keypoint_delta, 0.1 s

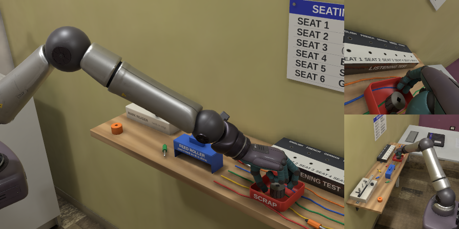R 202 667 906, 24 97 -2, 97 -24 -8, 45, tips 15 17 125, 24 77 125, 6 77 125, -10 40 65, -21 39 59. Base. Camera 701, -3 45 89, 100 8 0

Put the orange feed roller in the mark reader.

R500474500t500500500i500500500m500500500r500500501l500500501 B500500500
